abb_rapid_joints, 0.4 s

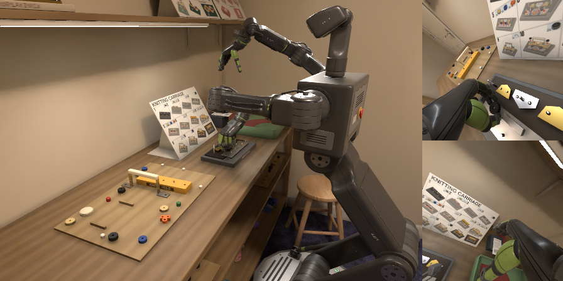R joints 112 36 -78 84 -102 92 -134, 563 -178 385, 0 0 -100, 100 0 0, 96, tips 15 -12 123, 21 106 124, 4 106 125, -13 107 122, -28 104 102. L joints 89 0 -106 87 74 -107 154, 448 9 53, -1 0 -100, -39 -92 0, 25, tips 15 -27 124, 24 -67 125, 6 -66 125, -10 -40 65, -21 -39 59. Torso joints 382. Base. Camera -219 1031 574, 56 -74 -37, -80 -59 -1
T_ROB_R: MoveAbsJ [112.4,36.1,-77.8,83.9,-102.2,92.1,-133.7], vmax, fine, tool0;
T_ROB_R: g_MoveTo 96.0;
T_ROB_R: Set_thumb [15.0,-12.0,123.1];
T_ROB_R: Set_index [21.1,105.6,124.2];
T_ROB_R: Set_middle [4.0,106.3,125.3];
T_ROB_R: Set_ring [-12.5,106.7,121.6];
T_ROB_R: Set_little [-28.1,104.4,102.2];
T_ROB_L: MoveAbsJ [89.3,-0.1,-106.1,86.8,74.2,-107.4,153.5], vmax, fine, tool0;
T_ROB_L: g_MoveTo 24.8;
T_ROB_L: Set_thumb [15.3,-26.7,124.2];
T_ROB_L: Set_index [23.7,-66.7,124.7];
T_ROB_L: Set_middle [6.0,-66.3,125.0];
T_ROB_L: Set_ring [-10.3,-40.1,65.3];
T_ROB_L: Set_little [-21.2,-39.2,58.9];
Set_torso [382.2];
Set_base [0.0,0.0,0.0];

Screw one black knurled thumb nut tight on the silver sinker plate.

T_ROB_R: MoveAbsJ [112.4,36.0,-77.8,83.9,-102.2,92.1,-133.6], vmax, fine, tool0;
T_ROB_R: Set_thumb [14.9,-12.0,123.1];
T_ROB_L: MoveAbsJ [93.0,7.8,-110.6,103.6,59.6,-93.4,130.9], vmax, fine, tool0;
T_ROB_L: g_MoveTo 4.4;
T_ROB_L: Set_thumb [17.4,-52.3,115.3];
T_ROB_L: Set_index [22.7,-56.1,121.9];
T_ROB_L: Set_middle [6.0,-54.8,120.1];
T_ROB_L: Set_ring [-10.3,-40.2,62.9];
T_ROB_L: Set_little [-21.1,-39.3,56.4];
Set_base [0.0,0.1,0.0];
